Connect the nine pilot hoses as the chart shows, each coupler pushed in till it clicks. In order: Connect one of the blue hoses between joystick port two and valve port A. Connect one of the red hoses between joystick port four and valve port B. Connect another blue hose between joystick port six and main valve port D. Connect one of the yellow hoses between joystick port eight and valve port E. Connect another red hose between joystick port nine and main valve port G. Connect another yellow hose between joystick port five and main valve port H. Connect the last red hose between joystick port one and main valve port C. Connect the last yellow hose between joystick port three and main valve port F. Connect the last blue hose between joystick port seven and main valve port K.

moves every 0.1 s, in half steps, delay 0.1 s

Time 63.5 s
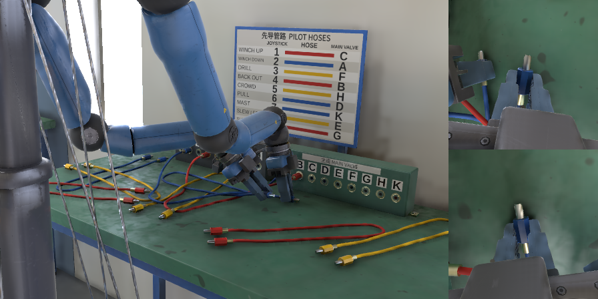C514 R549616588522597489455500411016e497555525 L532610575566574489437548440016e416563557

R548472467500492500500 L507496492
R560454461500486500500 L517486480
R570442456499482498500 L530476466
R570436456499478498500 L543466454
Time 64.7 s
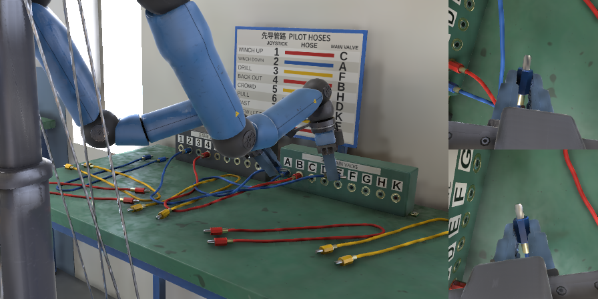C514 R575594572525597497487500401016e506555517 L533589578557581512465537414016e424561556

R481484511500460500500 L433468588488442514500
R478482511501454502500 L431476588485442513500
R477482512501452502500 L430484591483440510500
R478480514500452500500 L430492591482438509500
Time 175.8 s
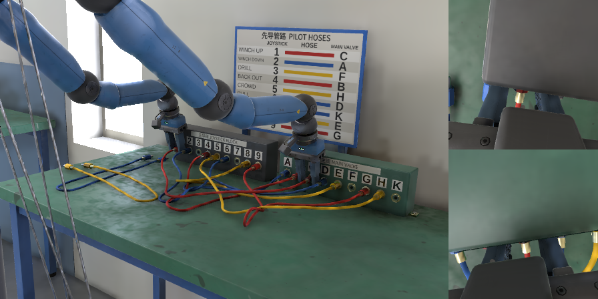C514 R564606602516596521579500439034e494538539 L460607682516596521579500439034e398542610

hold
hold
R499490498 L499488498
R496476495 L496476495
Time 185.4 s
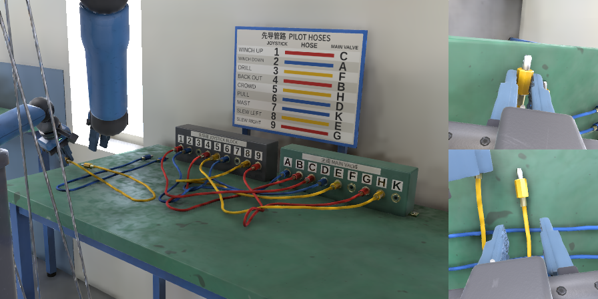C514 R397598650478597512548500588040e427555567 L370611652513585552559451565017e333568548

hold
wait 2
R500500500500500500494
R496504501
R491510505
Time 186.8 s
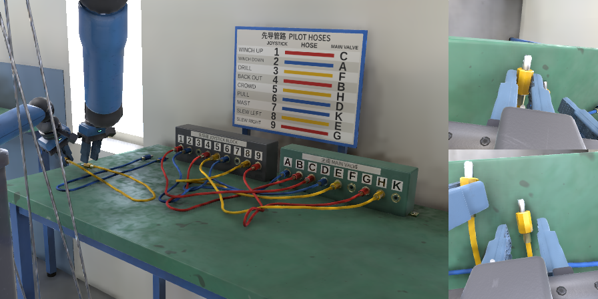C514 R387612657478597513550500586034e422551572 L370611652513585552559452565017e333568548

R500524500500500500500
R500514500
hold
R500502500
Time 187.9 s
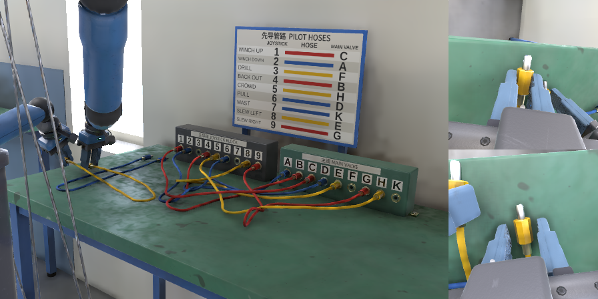C514 R387617657478597513551500586034e422550573 L370611652513585552559451565017e333568548

hold
hold
hold
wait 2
R500490500 L500490500
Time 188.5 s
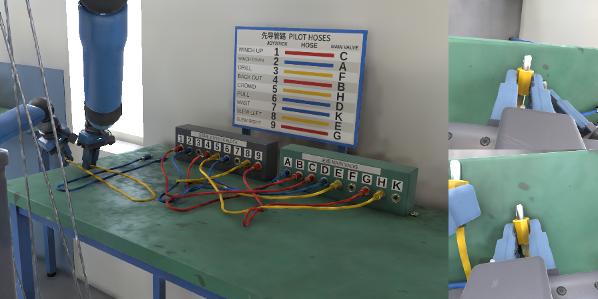C514 R387617657478597513551500586017e422550573 L370611652513585552559451565017e333568548

R502478499 L500478500
R504456499500502500500 L502466501499504502500
R513438496500504500500 L504458505497508503500
R531428493500510500500 L505460509497514505500
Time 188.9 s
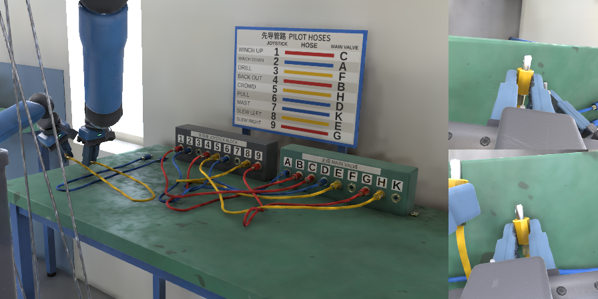C514 R388609656478597514552500586017e423552571 L371606652513585551561453564017e334568550

R551428489500516500500 L508468512496518507500
R571434488500520500500 L509478516494522508500
R585440484498524501500 L509482518495524510500
R592444481498528501500 L511484518495524510500
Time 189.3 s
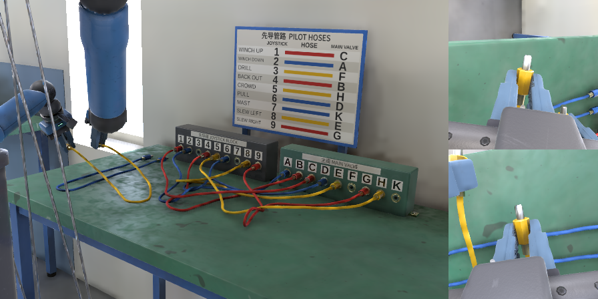C514 R401594654480596517562499578017e429555567 L372599655515588546572458556017e336568557

R594448481499528498500 L509486516495524510500
R598460480499530498500 L507486517495526510500
R601472481498530501500 L509484518496526509500
R605484480498532501500 L509484518497524511500
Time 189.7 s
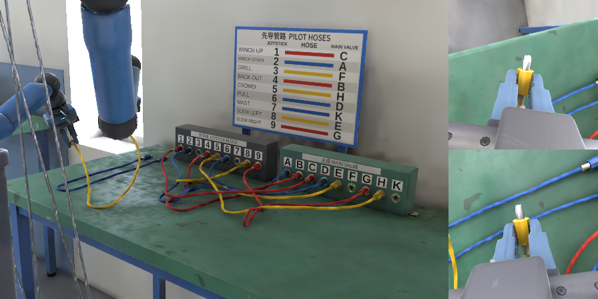C514 R422584650484597521578500562017e436558563 L374596659517590539584466542017e339567566

R608494479500532500500 L509484518497524511500
R608500477499532498500 L509484516497526511500
R608500477499532498500 L507484517497526511500
R608498477500532500500 L508484519499524511500
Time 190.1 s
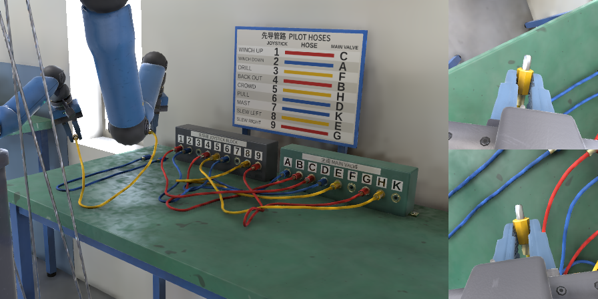C514 R446583645489597524591500541017e443560558 L376593663516593534594475525017e342566574

R610498476500532500500 L507484519499524511500
R610498478499532498500 L507484517500526513500
R608500479499532498500 L507484519501526512500
R608500479499534498500 L507484519501524510500
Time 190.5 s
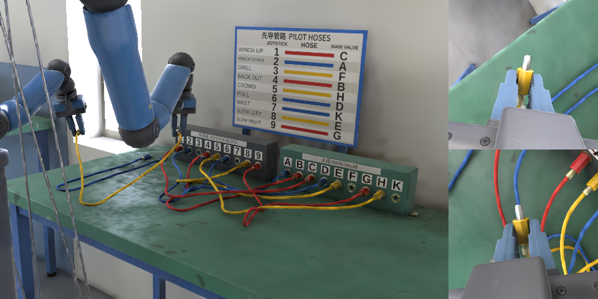C514 R470583640495597526598500517017e451560556 L378589667514594531598484506017e345564581

R608498477499534498500 L507484519501524510500
R610498476500532500500 L507484519503526512500
R608500477500532500500 L507484519503526512500
R603498476499530498500 L509484518503524512500
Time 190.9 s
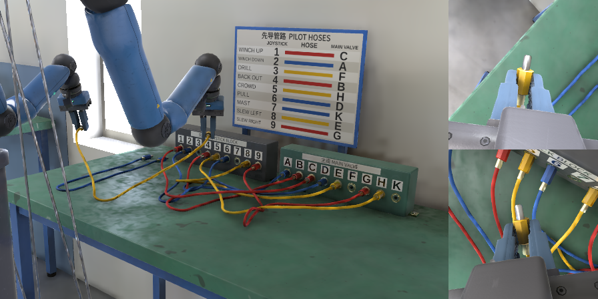C514 R495583635502597526600500492017e459558556 L380586672512595530599492486017e347561586

R596496478499528498500 L509486516503522510500
R577498484500524500500 L506488513502518508500
R553498489500516500500 L503490510504512505500
R527498492499508498500 L499496504502506501500
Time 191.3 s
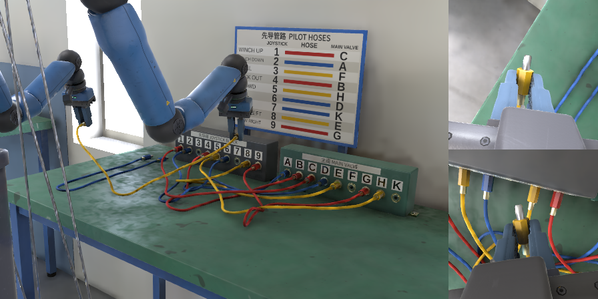C514 R514583631507597525596501472017e466556557 L381583675510595530596499471017e349559590

L498498501500502500500
hold
R498498501
B500499499
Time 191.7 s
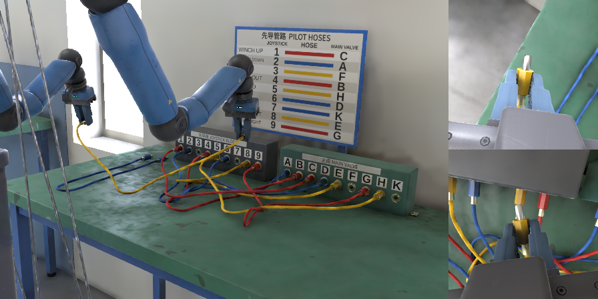C514 R516582630508597524595500470017e466556557 L381583676510595530595500470017e349559590

B501494491
B501485475
B502475459
B502467446
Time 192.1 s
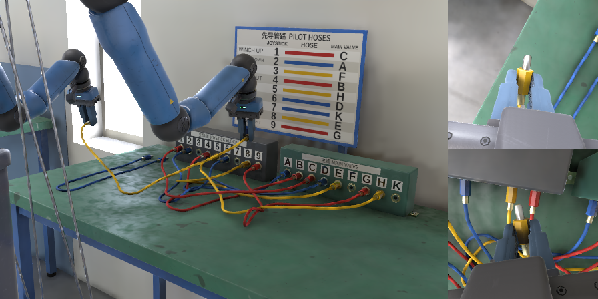C514 R524582623510597524594499465017e474556550 L392583675512595529594499465017e360559590

B503461438
B502460436
B502462439
B502468446
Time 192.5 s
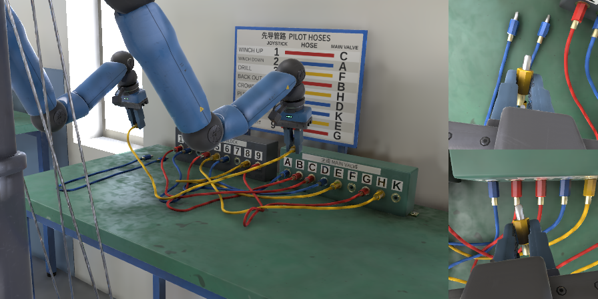C514 R560583588513597522586500448017e496556526 L440583664516595527585500448017e391559588

B501476458
B501485474
hold
hold
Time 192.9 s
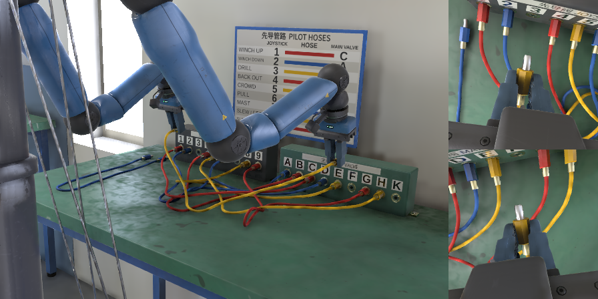C514 R576583564516597521579500439017e503556514 L465583654519595525579500439017e405559585

hold
hold
hold
hold
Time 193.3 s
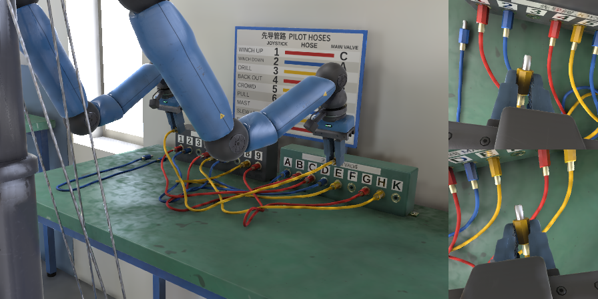C514 R574582567516597520579499439017e503556515 L463583656520595525579499439017e404559585

B500500500
hold
hold
hold
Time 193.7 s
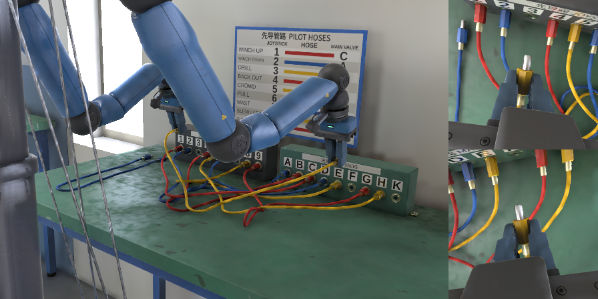C514 R575582566516597520579500439017e503556515 L464583655520595525579500439017e404559585

hold
hold
R504506502 L503506500
R508516507 L506516505
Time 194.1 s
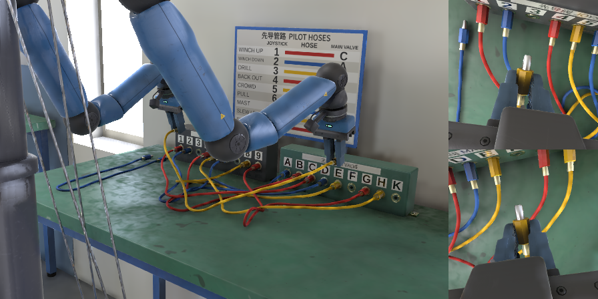C514 R575582566516597520579500439017e503556515 L464583655520595525579500439017e404559585

R512530516 L512530513
R517542523 L517544520
R522552526502500499500 L522556523
R528558529 L524560527
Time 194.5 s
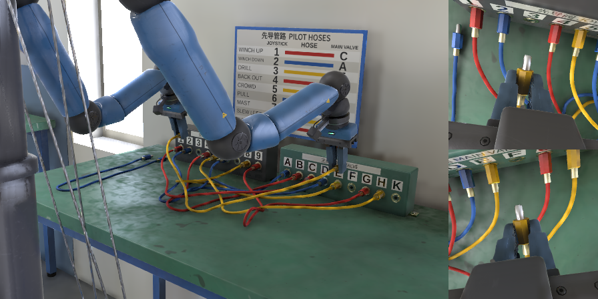C514 R578590570516597520579500439017e504554516 L467591658519595525579500439017e405558587

R528558529 L525558524
R524554527 L521552522
R517542520 L515538517502502499500
R512526513500500497500 L507526510
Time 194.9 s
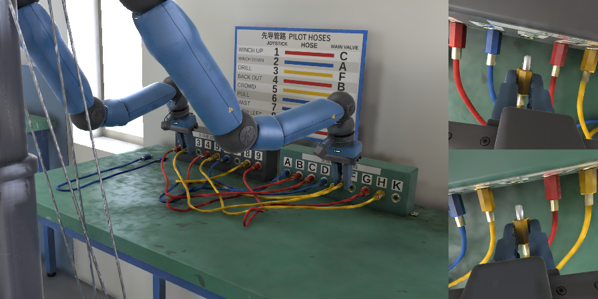C514 R584603576516597521579500439017e508551520 L472604664519595525579500439017e408556590

R505512506 L504512505
R501502502
hold
hold
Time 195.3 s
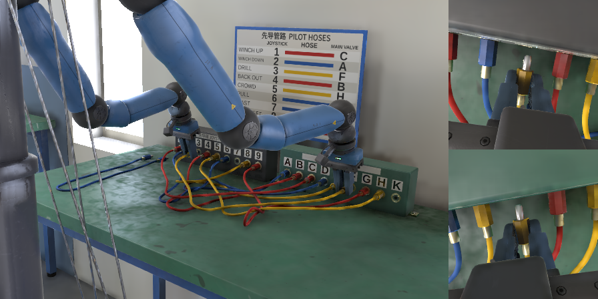C514 R585606578517596521579499439017e509550521 L473607665520595525579500439017e408556590

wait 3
L500500500
R500500500 L501500502
R502502503502500499500 L502500506
R504502505 L503502508
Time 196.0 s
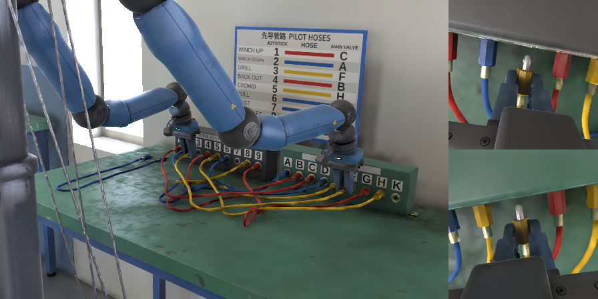C514 R585606578517596521579499439017e509550521 L473607665520595525579500438017e409556591

R506500508 L504502509
R507498510 L505500511
R510500510 L508500511
R508500511502500499500 L509498513
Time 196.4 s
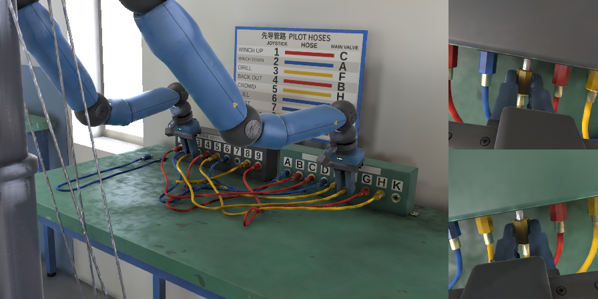C514 R587606580518596522579499439017e511548522 L474607667520595525579500439017e410554593

R512500516 L513500515
R517500523 L519500523503500498500
R521500529503498498500 L525502531
R528502534 L529502536
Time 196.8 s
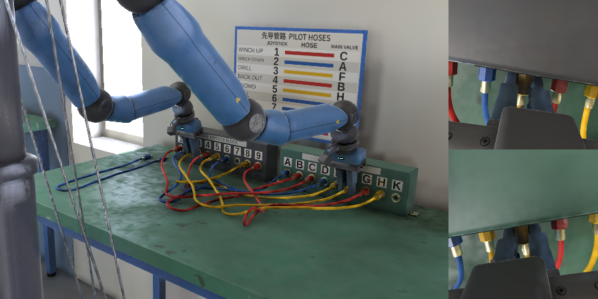C514 R588606582517596521579499439017e514544525 L476607669519595525579500439017e413551596

R527502537 L531502539
R531502539 L534504542
R531502539505500496500 L535504541
R530502538505500496500 L533504538505500496500
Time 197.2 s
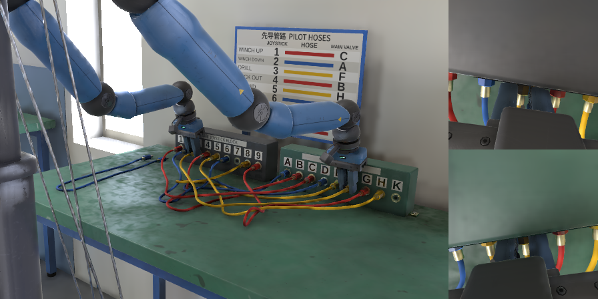C514 R589606582516597521579500439017e517541527 L476607670518595523579500439017e415548598

R525502531504500495500 L526502528
R519500523504500495500 L521502522504500495500
R513500515 L512502513
R506500508 L505500504
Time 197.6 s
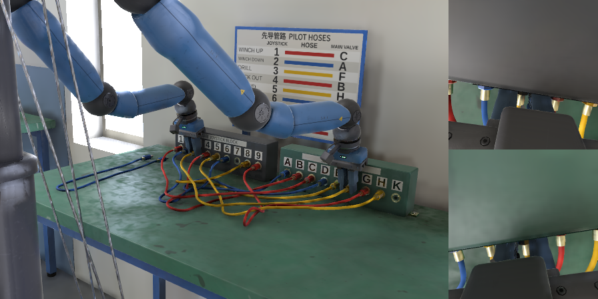C514 R589606582515597520579500439017e515543526 L476607670518596523579500439017e414550597

R502500503 L501500502
R500498500 L499500498505500496500
hold
L499500498
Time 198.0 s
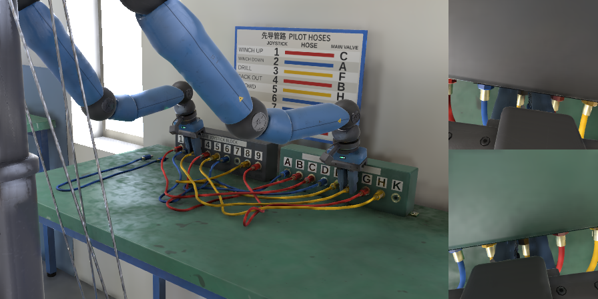C514 R589606582517596521579499439017e513546524 L476607670519595524579500439017e413552595

hold
hold
R501498502502500499517 L500500500502500499517
R502498503 L501500502
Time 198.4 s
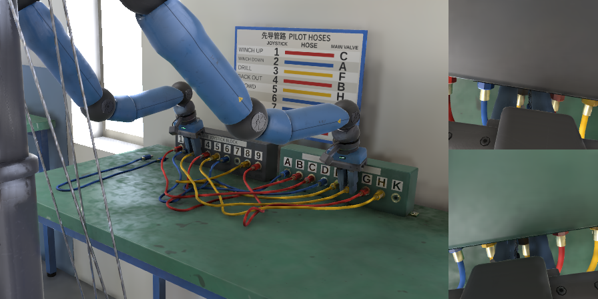C514 R589606582517596521579499439017e513546524 L476607670519595525579500439017e412552595

hold
hold
hold
hold
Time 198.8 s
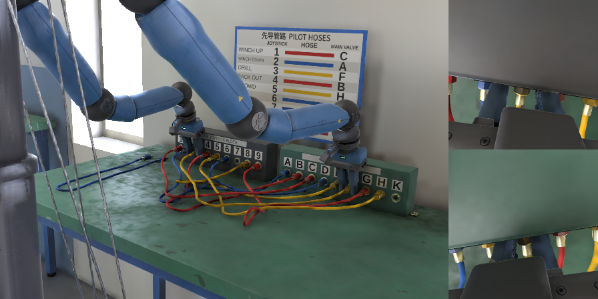C514 R589606583518596522579499439034e513545524 L477607670520595525579500439034e412552595

hold
hold
hold
hold
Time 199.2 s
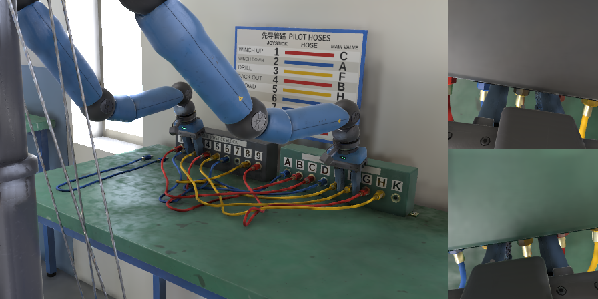C514 R589606583518596522579499439034e513545524 L477607670520595525579500439034e412552595

R496500495
R490500490
R485500483498500501500
R483498477498500501473
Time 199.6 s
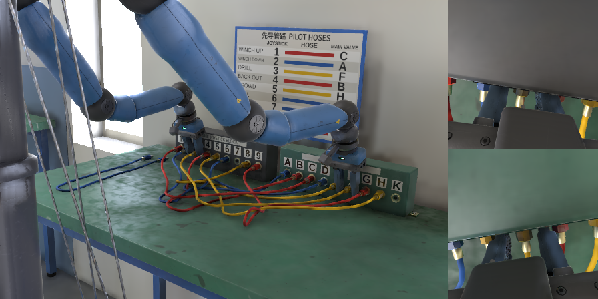C514 R587606581517596521579499439034e511548523 L477607670520595525579500439034e412552595

R483500477498500501500
R485500483
R493500490498500501500
hold
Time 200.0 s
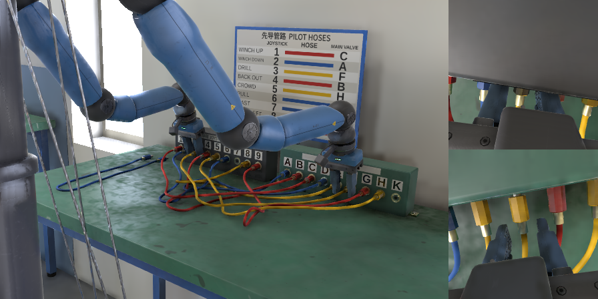C514 R585606577517596520579499439018e508551520 L477607670520595525579500439034e412552595

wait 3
R500500500500500500497
hold
hold
R502500503
R505500506
R511498515502500499500
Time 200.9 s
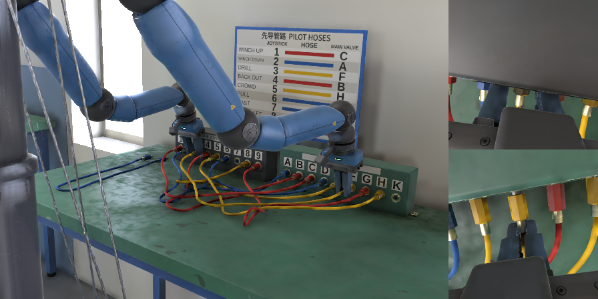C514 R585606577516597520579499439009e509550520 L477607670520595525579500439034e412552595

R517498523503500498500
R525498531
R529496536505500496500
R532494541 L505504504498500501500
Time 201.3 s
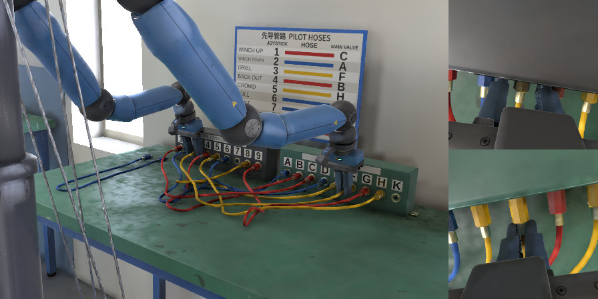C514 R585607577515597519579500439009e512547523 L476606669520595526579500439034e412552595

R535492541507500492500
R533492538507500492500
R532492536507500492500
R525492531507500492500 L507510510
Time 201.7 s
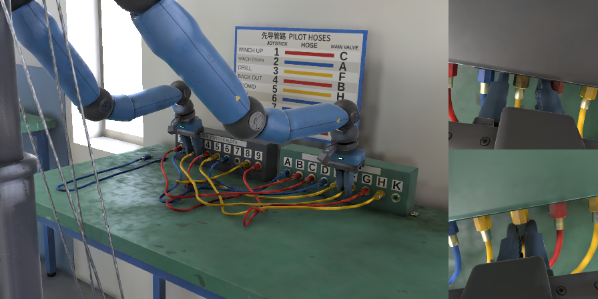C514 R586607578513598518579500439009e514545524 L476606669520595525579500439034e413552595

R519492523507500492500
R511494515
R504496505
R500496503
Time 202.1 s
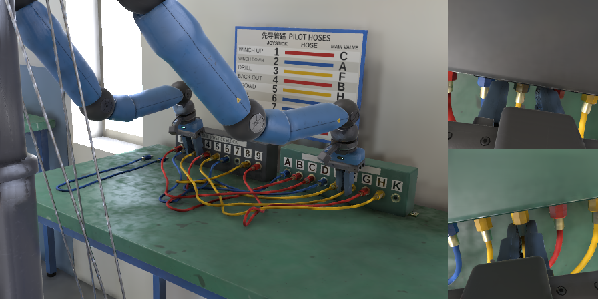C514 R586607578513598517579500439009e512547523 L476607670520595525579500439034e413552595

R497496500
hold
R497496500
hold
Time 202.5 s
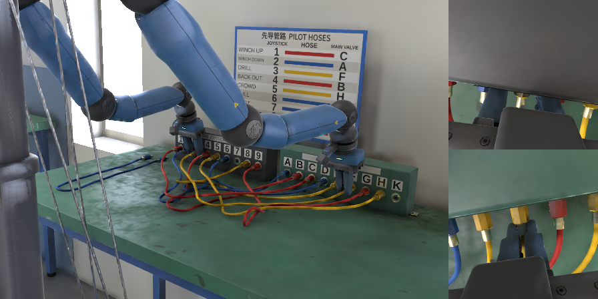C514 R586607578516597519579500439009e510549522 L477607671520595525579500439034e413552595

hold
R497496500502500499524
R498496501
hold
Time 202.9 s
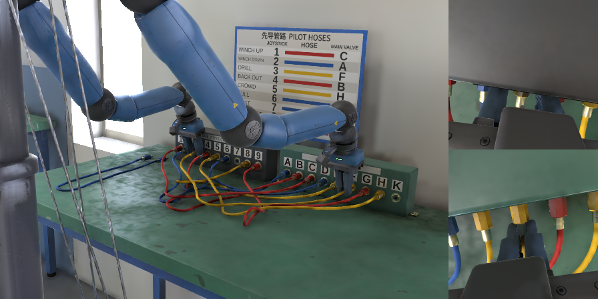C514 R586607578516597520579500439009e510549521 L477607670520595525579500439034e413552595

R500496500
hold
hold
hold
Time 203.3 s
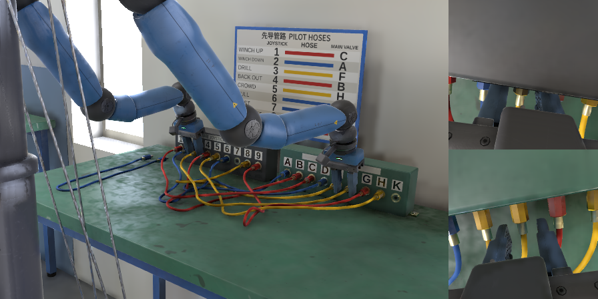C514 R586606578516597520579500439033e510549521 L477607670520595525579500439034e413552595

hold
hold
R498490497 L498488497
R496476495 L496474495
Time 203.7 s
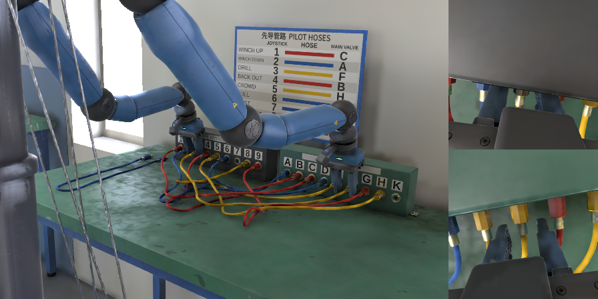C514 R586606578516597520579500439033e510549521 L477607670520595525579500439034e413552595

R494454492 L494454492
R490434490 L492436489
R484422492 L491422484
R476418498500502500500 L494418482500502500500
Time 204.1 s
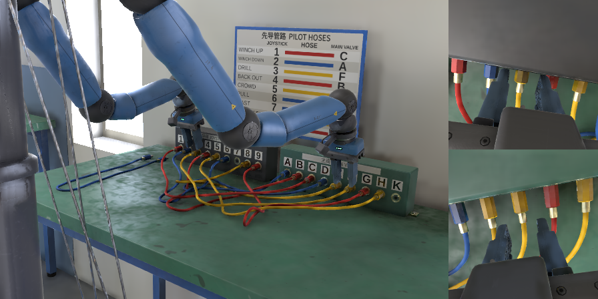C514 R584595576516596521579500439033e508551520 L475595668520595525579500439034e412553594

R462430516500506500500 L506428478500504500500
R449446535502508499526 L521442475500508500526
R435464553502512499500 L535460470500510500500
R424474566502514499500 L544472465500512500500
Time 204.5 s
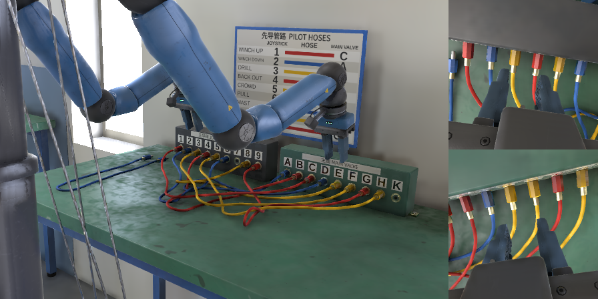C514 R574580581518596521576499435033e504552523 L478580663521595525576500435034e415552593

R421476568503514498500 L548474465502514499500
R421476568503514498500 L548474465502514499500
R419478569503516498500 L548476465502514499500
R419476569503516498500 L548476465500512497500
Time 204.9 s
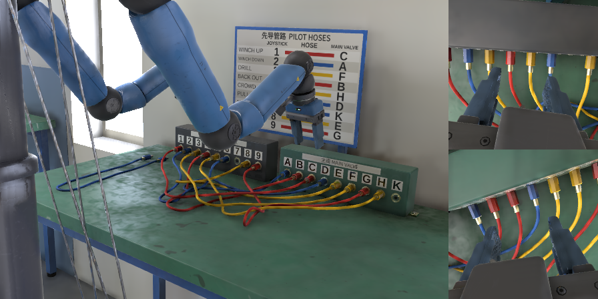C514 R557575597523595520568499427059e496552530 L489575655524594523569500428060e420549592

R419478569503514498500 L548476465499512498500
R422478569503514498500 L547478463500514500500
R428478565502514499500 L544478465502512499500
R437480553502512499500 L539480472502510499500
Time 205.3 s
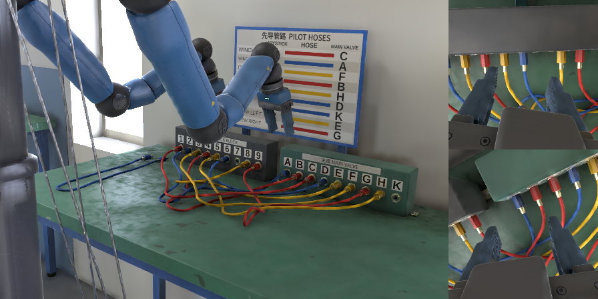C514 R539570612527594519559500419059e489550539 L499570647527594521562500421060e426547590

R454486539502508499500 L527486480500508500500
R471492524502504499500 L518490487500506500500
R487496509502502499500
R497498502 L502498496
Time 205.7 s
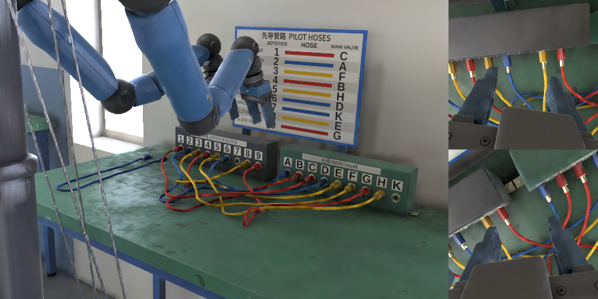C514 R530568620529594518554500416059e485548543 L505567643528594520558500418060e428545590

hold
hold
B500501501
B499506509
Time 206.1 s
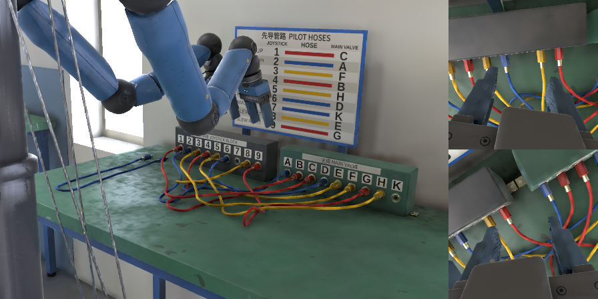C514 R530568620529594519554500416059e485548543 L505567643528594520558500418060e428545590

B498515525
L495500503499500498500 B496525541
B495533554
B494538562
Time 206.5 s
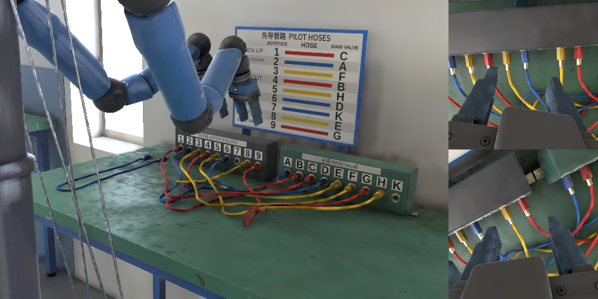C514 R514568633527594522562501421059e472548556 L487567654526594523565500424060e410545596

B493539565
B493538562
B494532554
B496524541
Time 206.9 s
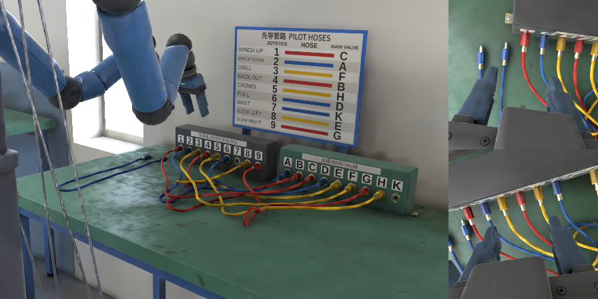C514 R469568660523594526576499435059e446548575 L438567675522594527578499438060e377545602

B498514526
hold
hold
hold
